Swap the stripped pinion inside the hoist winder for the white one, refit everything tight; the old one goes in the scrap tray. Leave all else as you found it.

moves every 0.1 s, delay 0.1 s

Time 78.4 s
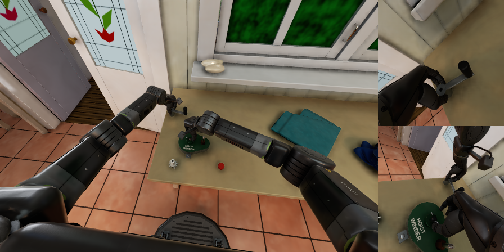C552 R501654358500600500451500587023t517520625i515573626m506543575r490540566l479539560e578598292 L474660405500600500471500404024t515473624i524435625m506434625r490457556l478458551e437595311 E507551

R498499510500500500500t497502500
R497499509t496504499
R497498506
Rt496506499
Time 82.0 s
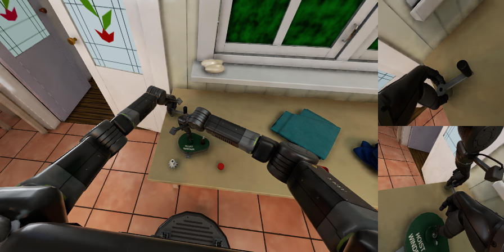C552 R492654361501600500451500587022t506521623i515573626m506543575r490540566l479539560e569598294 L474660404500600499471499404024t515473624i524435625m506434625r490457556l478458551e437595311 E507551

R510499480t509500501e518503494
R518500488t506497501
R522499497t503495501
R521499507t500494501
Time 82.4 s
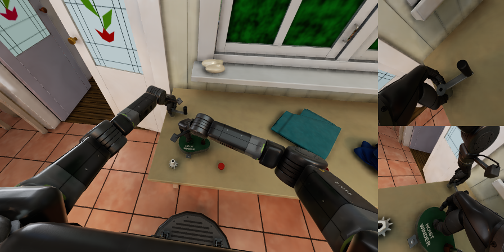C552 R495654354500600500451500587015t518528624i515573626m506543575r490540566l479539560e575599292 L474660404500600500471500404024t516473624i524435625m506434625r490457556l478458551e437595311 E507551

R516499514t498494501
R508499519t496493501
R501499521t494495500
R492499519t493499499
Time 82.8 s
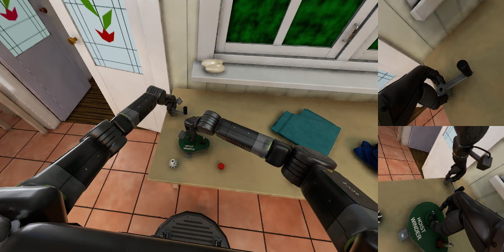C552 R501654358500600500451500587023t521520625i515573626m506543575r490540566l479539560e578598292 L474660404500600500471500404024t516473624i524435625m506434625r490457556l478458551e437595311 E507551

R486498515t493503499
R480498507t493506499
R478497499t496509499
R480498489t499510499
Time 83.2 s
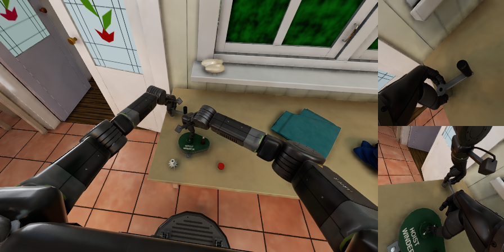C552 R497654364501600500451501587029t513514624i515573626m506543575r490540566l479539560e571597295 L474660404500600499471499404024t516473624i524435625m506434625r490457556l478458551e437595311 E507551

R485498482t503510500
R492498478t507507500e506503496
R500498477t509504501
R510499481t509500501
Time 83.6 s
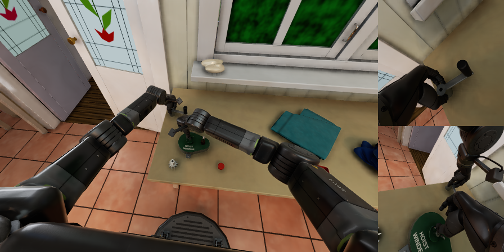C552 R492654358501600500451500587017t508526623i515573626m506543575r490540566l479539560e570598294 L474660404500600499471499404024t516473624i524435625m506434625r490457556l478458551e437595311 E507551

R518500488t506497501
R522499498t503495501
R521499506t500494501
R514498514t498496500
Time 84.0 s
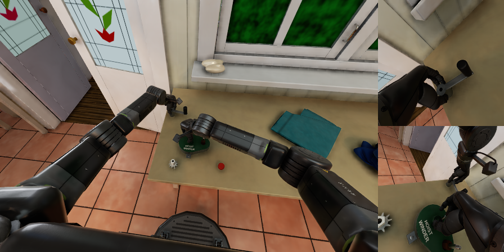C552 R498654354501600500451500587017t518526624i515573626m506543575r490540566l479539560e577599291 L474660404500600499471500404024t516473624i524435625m506434625r490457556l478458551e437595311 E507551

R508499519t497497500
R498498520
R491498518
R484498512
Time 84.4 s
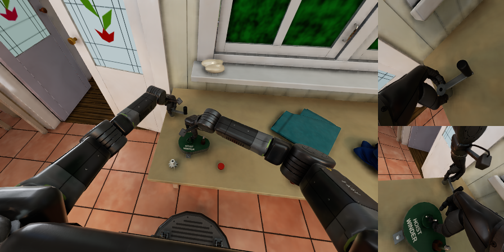C552 R501654360500600500451500587021t516522624i515573626m506543575r490540566l479539560e577597293 L474660404500600499471499404024t516473624i524435625m506434625r490457556l478458551e437595311 E507551

R480499505
R479499495
R483498488
R490499481
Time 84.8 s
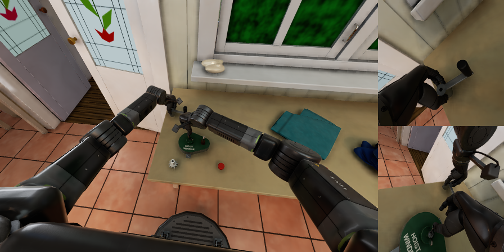C552 R494654363500600500451500587021t515521624i515573626m506543575r490540566l479539560e569597295 L474660404500600499471500404024t516473624i524435625m506434625r490457556l478458551e437595311 E507551

R497499479e508503496
R506499479
R513499483
R519499490
